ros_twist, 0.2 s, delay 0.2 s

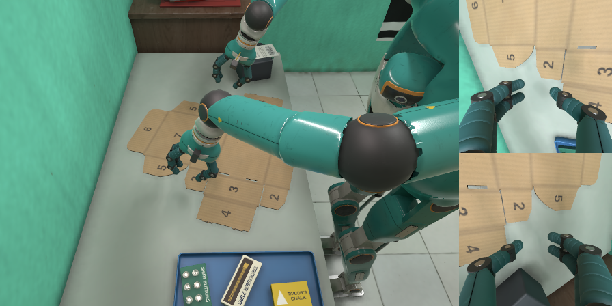R 504 -251 882, 34 -10 -94, 90 -26 35, 40, tips 0 -29 145, 12 28 147, -12 28 147. L 605 104 879, 34 -11 -94, -89 29 -35, 40, tips 0 32 145, 12 -25 146, -12 -25 146. Base. Camera 514 585 1500, -1 -65 -76, -100 2 0

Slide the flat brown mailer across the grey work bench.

right_twist: {linear: {x: 0.005, y: 0.013, z: -0.066}, angular: {x: 0.00, y: 0.00, z: 0.00}}
right_gripper: {position: 0.040}
right_thumb: {thumb_x: 0.000, thumb_y: 0.000, thumb_z: 0.000}
right_index: {index_x: 0.000, index_y: 0.000, index_z: 0.000}
right_middle: {middle_x: 0.000, middle_y: 0.000, middle_z: 0.000}
left_twist: {linear: {x: 0.010, y: 0.015, z: -0.060}, angular: {x: 0.00, y: 0.00, z: 0.00}}
left_gripper: {position: 0.041}
left_thumb: {thumb_x: 0.000, thumb_y: 0.000, thumb_z: 0.000}
left_index: {index_x: 0.000, index_y: 0.000, index_z: 0.000}
left_middle: {middle_x: 0.000, middle_y: 0.000, middle_z: 0.000}
cmd_vel: {linear: {x: 0.000, y: 0.000}, angular: {z: 0.00}}
